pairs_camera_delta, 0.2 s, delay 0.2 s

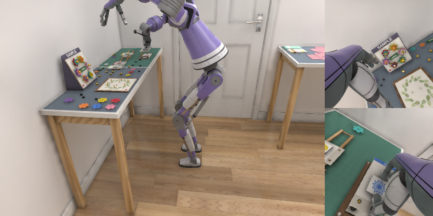R -146 -505 1952, -8 88 47, 19 -45 87, 22, tips 17 21 106, 17 72 107, 7 45 63, -11 42 56. L -256 -459 1215, 5 88 48, 99 3 -17, 96, tips 15 12 123, 21 -106 124, 4 -106 125, -13 -107 122. Base. Camera 1346, -5 -88 -48

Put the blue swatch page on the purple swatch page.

R: position x=+1 y=+5 z=+3 grip=-15 thumb thumb_x=+0 thumb_y=+5 thumb_z=-2 index index_x=+1 index_y=-6 index_z=-2 middle middle_x=+0 middle_y=+0 middle_z=+0 ring ring_x=+0 ring_y=+0 ring_z=+0 | L: position x=+0 y=+0 z=+0 | base forward=+0 left=+0 turn_left=+0.0
